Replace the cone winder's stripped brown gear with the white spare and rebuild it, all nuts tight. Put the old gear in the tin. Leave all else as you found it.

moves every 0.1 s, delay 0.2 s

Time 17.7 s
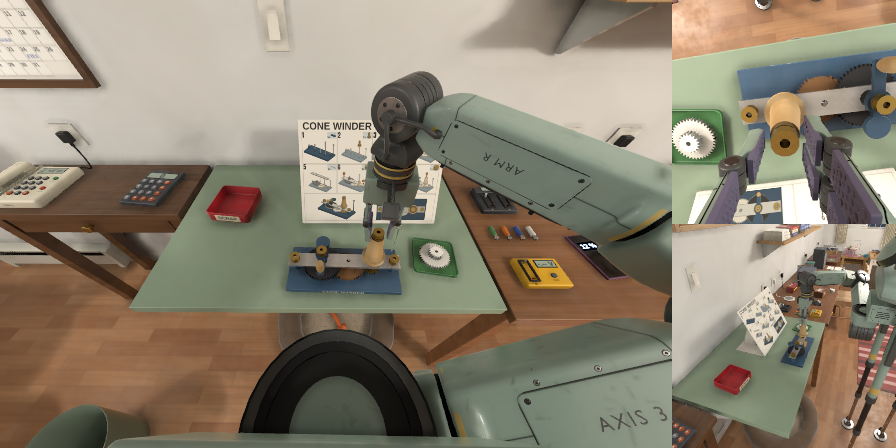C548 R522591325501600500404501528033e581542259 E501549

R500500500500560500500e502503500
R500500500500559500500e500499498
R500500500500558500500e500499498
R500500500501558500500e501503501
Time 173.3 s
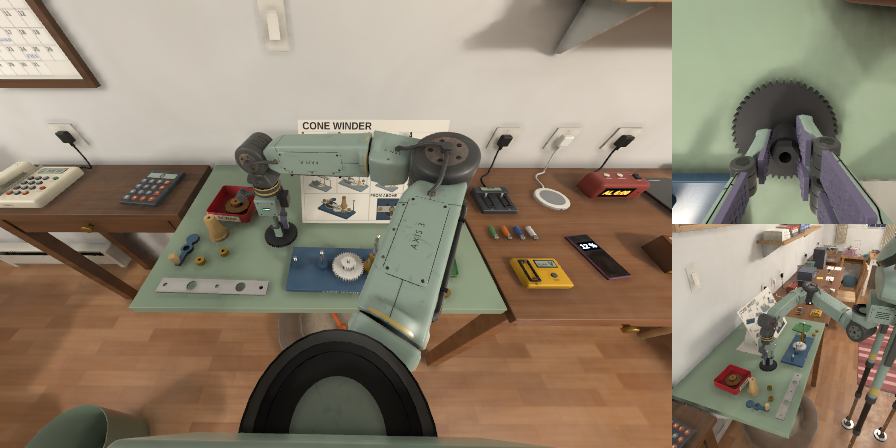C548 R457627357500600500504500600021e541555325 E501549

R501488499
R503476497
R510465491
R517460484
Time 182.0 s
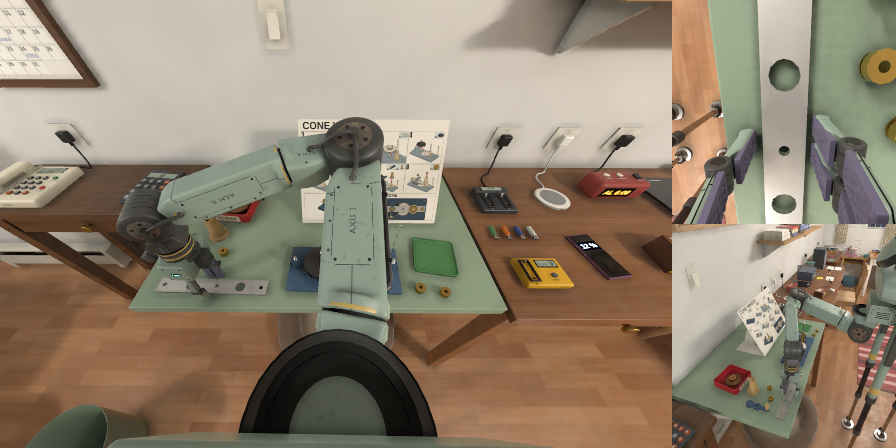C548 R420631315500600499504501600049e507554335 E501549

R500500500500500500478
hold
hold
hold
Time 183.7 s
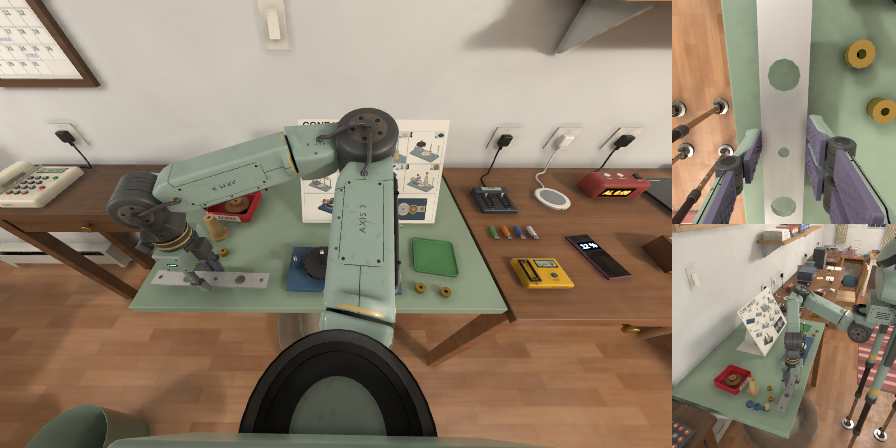C548 R424620316500600500504500600037e511549333 E501549

R549464507e550503485
R552467507500500499500e551499479
R555470508e552495472
R556473508e552493466
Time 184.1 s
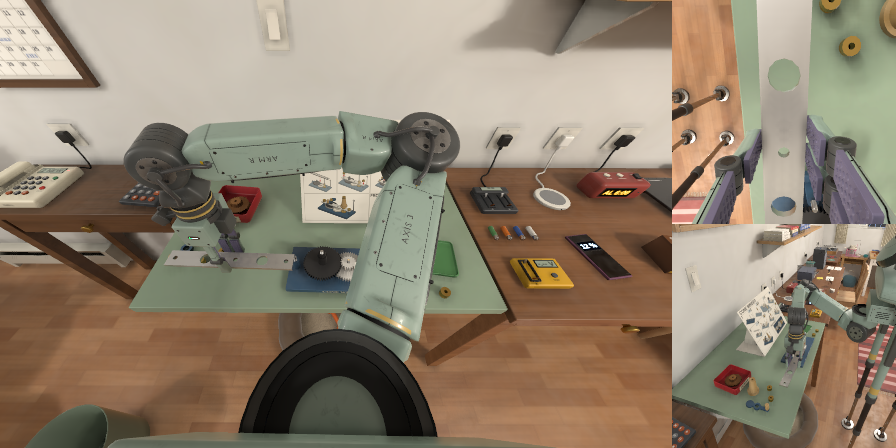C549 R443602318499600500504500600037e530549328 E501549

R556476508
R558477508
R560480509e545505459
R560483508e542493448
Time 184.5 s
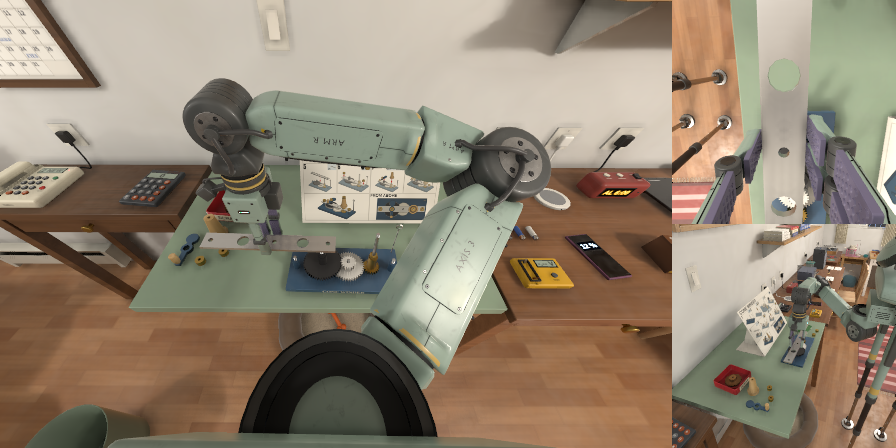C548 R467591321499600500504500600037e553548314 E501549

R559486508e537493447
R555490508e530493448
R545498507e522498459
R531504504e513499471
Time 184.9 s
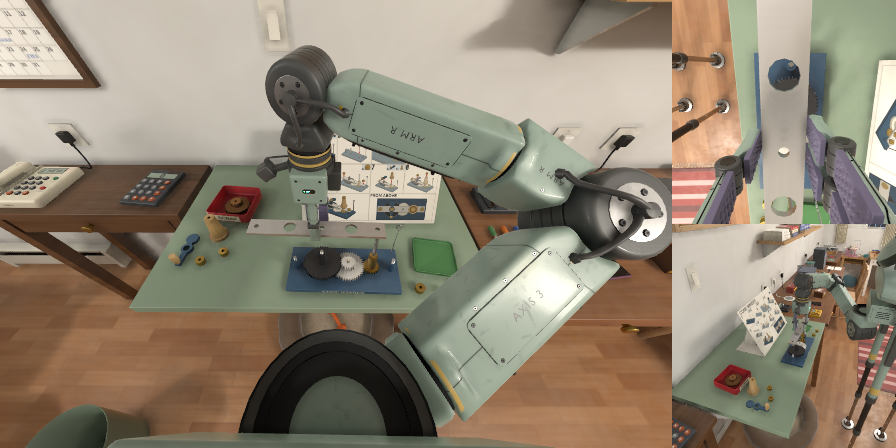C548 R492584324499600500504500600037e571548294 E501549

R518509503e507497480
R507511501e503495488
R501507500e501496495
R500502500
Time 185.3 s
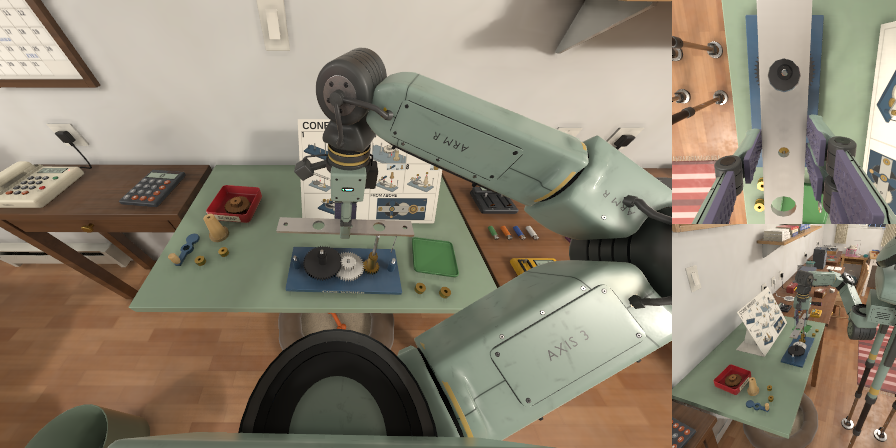C548 R504586326500600500504500600037e578547280 E501549

hold
hold
R500508501
R501516501
R501521500
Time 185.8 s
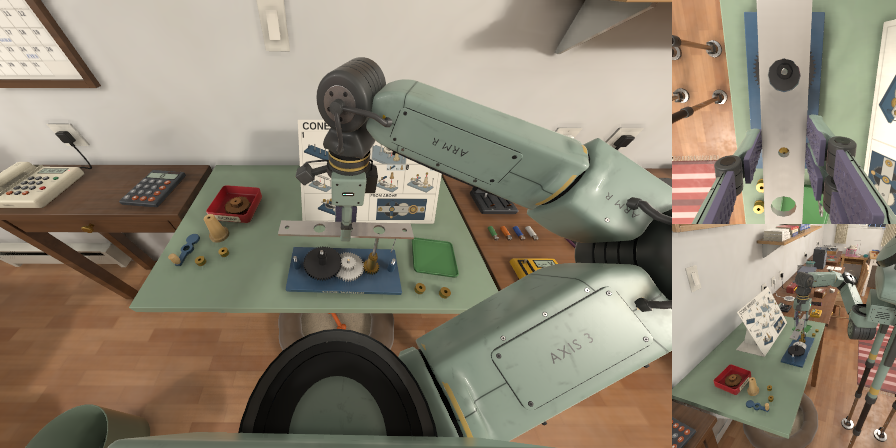C548 R504588326500600500504500600037e578547278 E501549

R500522499
R500521500
R500521500
R500521500
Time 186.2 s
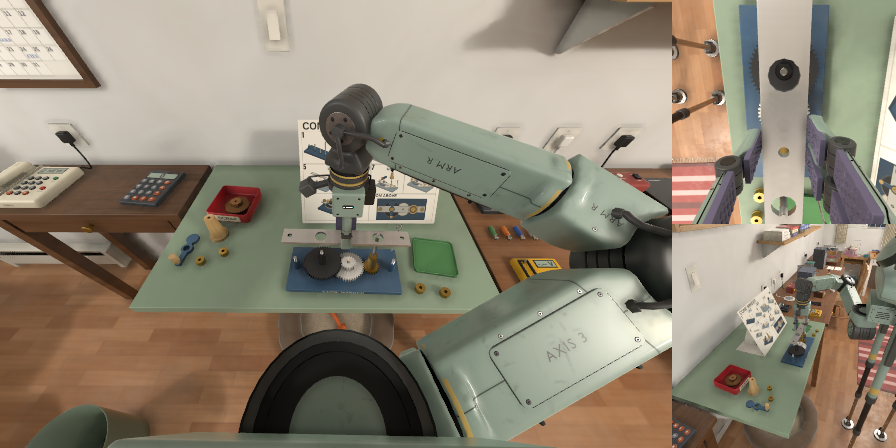C548 R504596326500600500504500600037e579551279 E501549

R500521500
R500518500
R499514499
R499507500
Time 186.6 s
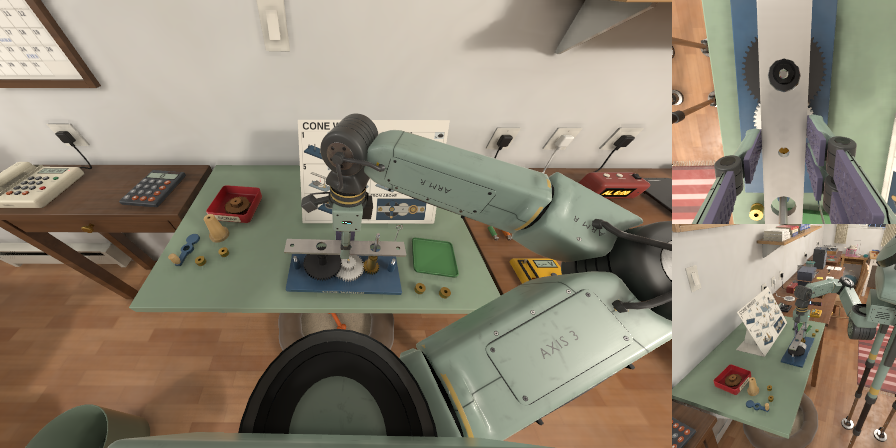C548 R504606326500600500504500600037e580555279 E501549

R500502500
hold
hold
R500500500
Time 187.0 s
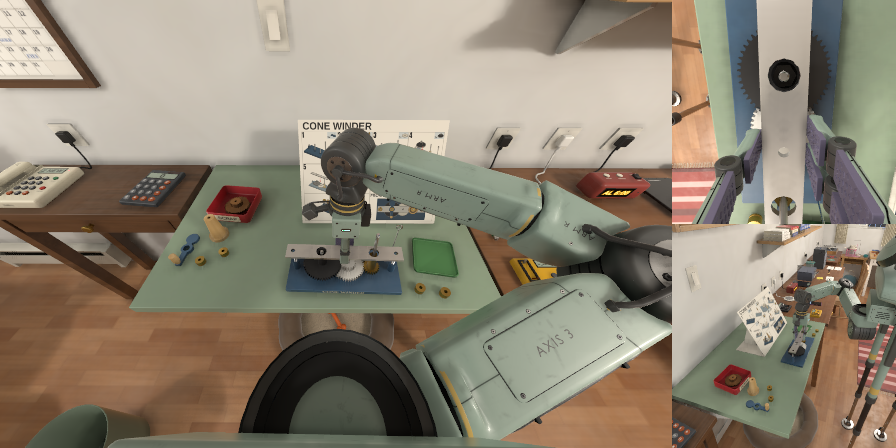C548 R504610326500600500504500600037e581557279 E501549

R501502500
R501504500
R500505500
R499505500
R500504500
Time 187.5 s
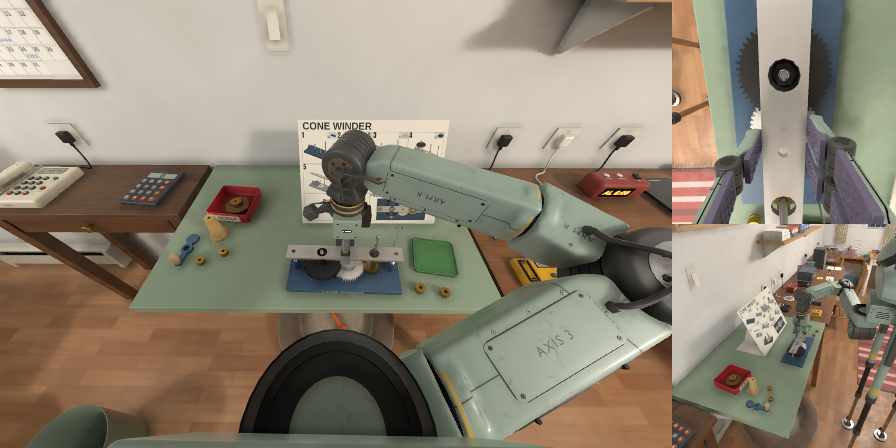C548 R504611326500600500504500600037e581557279 E501549

R500504500
R500504500
R500504500
R500504500
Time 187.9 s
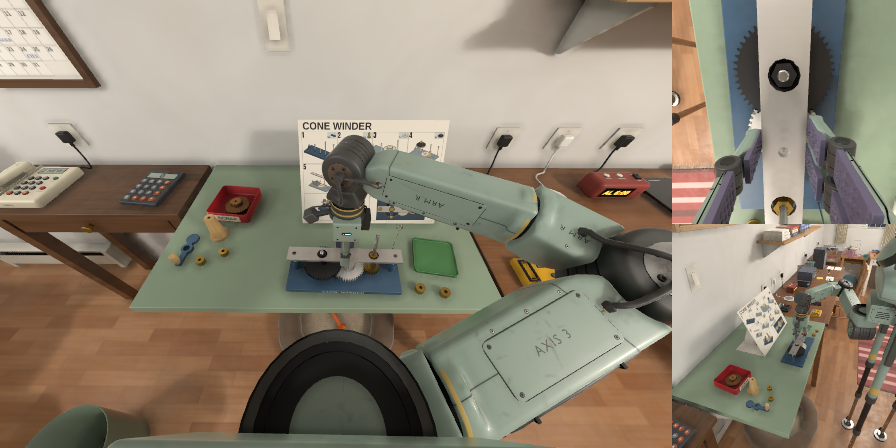C548 R504613326500600500504500600037e581558279 E501549

R500505500
R500505500
R500504500
R500504500
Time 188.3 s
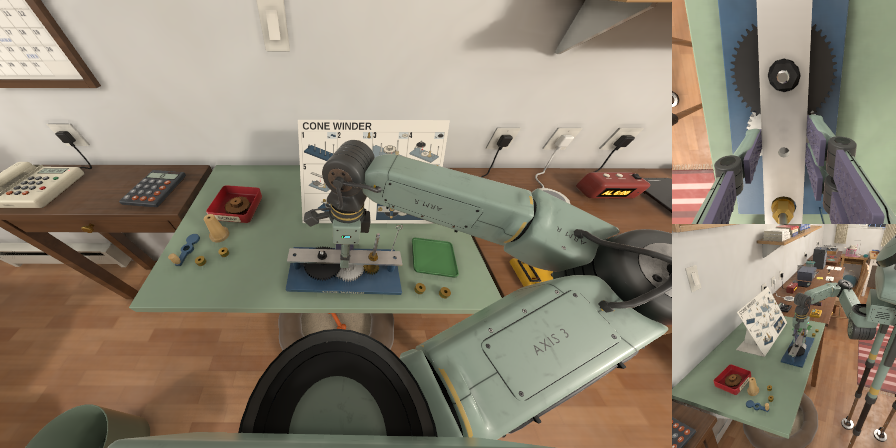C548 R504615326500600500504500600037e581559280 E501549

R500504500
R500504500
R500505500
R500505500
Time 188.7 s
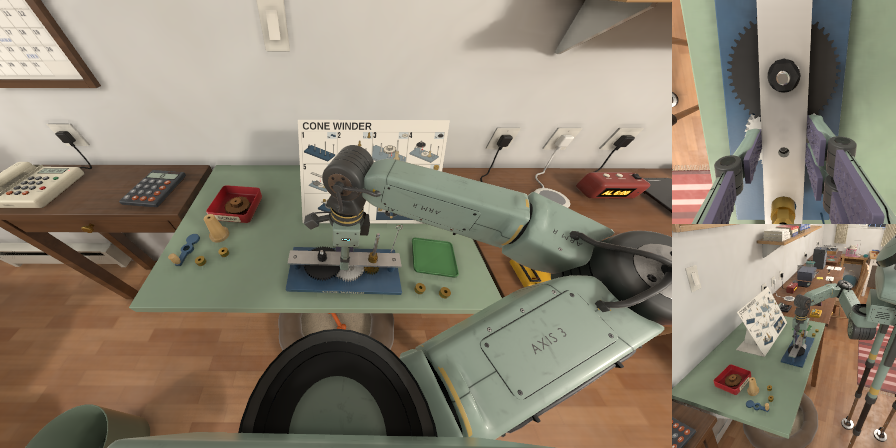C548 R504618326500600500504500600037e581560280 E501549

R500503500
hold
hold
R500500500500500500513
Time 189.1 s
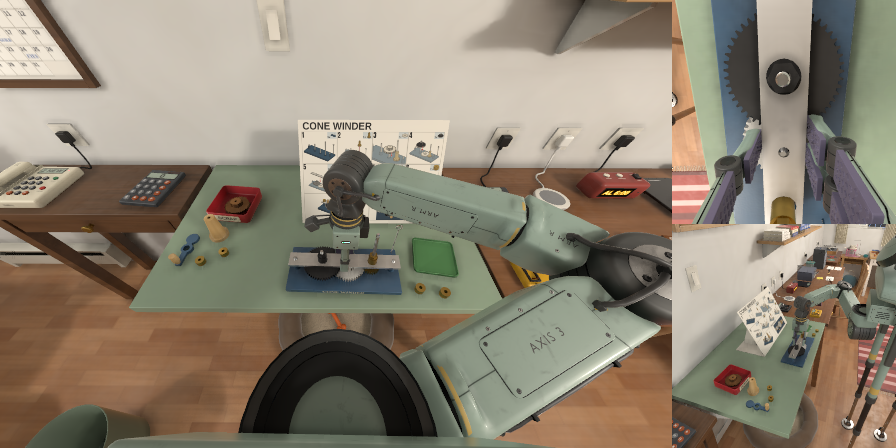C548 R504620326500600500504500600037e582561280 E501549

hold
hold
hold
hold
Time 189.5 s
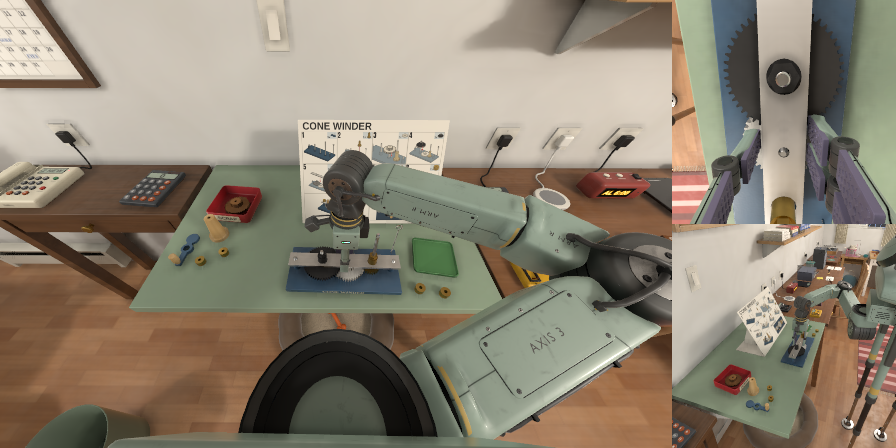C548 R504620326500600500504500600044e582561280 E501549

hold
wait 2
R500487500
R501472499500499500500
R505457498500498500500
